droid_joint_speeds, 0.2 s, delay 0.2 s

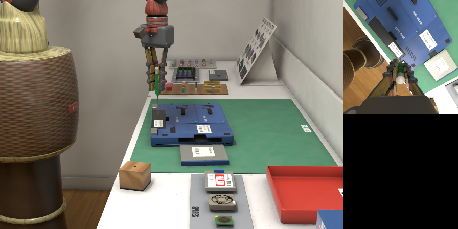R joints 10 11 37 98 1 34 -80, 526 -82 168, 0 1 -100, 94 -35 -1, 13. Torso joints 299. Base. Camera 939 -1522 511, -24 93 -28, 97 25 -1

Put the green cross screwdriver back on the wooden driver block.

[0.44, 0.21, -0.09, -0.26, 0.00, 0.11, 1.14, 1.00, 0.000, 0.000, 0.000, 0.00]
